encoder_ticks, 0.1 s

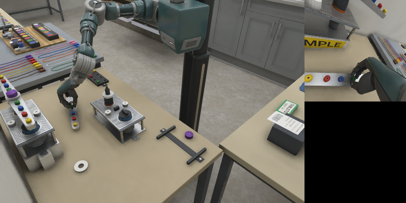R joints 97 3 -116 74 69 -77 110, 627 59 838, -5 2 -100, 84 -53 -5, 9, tips 14 34 124, 23 57 125, 6 58 125, -10 42 57, -22 42 52. Torso joints 624. Base. Camera 666 937 1458, -36 -71 -60, -89 46 -1
3149,2088,732,2892,2838,1175,3294,9,14,34,124,23,57,125,6,58,125,-10,42,57,-22,42,52,624,0,0,2048

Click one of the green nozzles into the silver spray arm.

3149,2087,732,2892,2837,1175,3295,0,14,39,123,23,56,124,6,55,124,-10,42,58,-21,41,52,624,0,0,2048
